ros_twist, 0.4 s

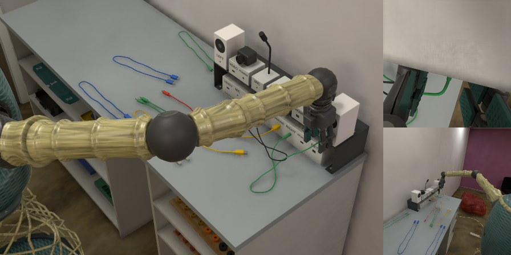R 821 -699 1001, 11 0 -99, -8 -100 -1, 46. Base. Camera -215 -1402 2202, 45 57 -68, 76 -65 -4

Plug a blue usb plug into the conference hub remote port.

twist: {linear: {x: -0.031, y: 0.005, z: 0.038}, angular: {x: 0.00, y: 0.00, z: -0.02}}
gripper: {position: 0.046}
cmd_vel: {linear: {x: 0.000, y: 0.000}, angular: {z: -0.002}}
